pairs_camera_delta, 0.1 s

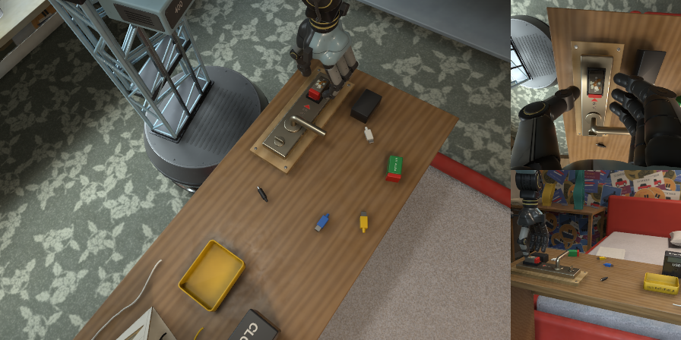R 162 -234 895, 12 39 91, 79 52 -33, 56, tips 0 -41 176, 30 38 178, 0 39 178, -30 39 178. Camera 1626, -13 -39 -91

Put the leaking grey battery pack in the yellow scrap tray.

position x=+1 y=+2 z=+6 grip=-3 thumb thumb_x=+0 thumb_y=+2 thumb_z=+0 index index_x=+0 index_y=-3 index_z=+0 middle middle_x=+0 middle_y=-2 middle_z=+0 ring ring_x=+0 ring_y=-3 ring_z=+0
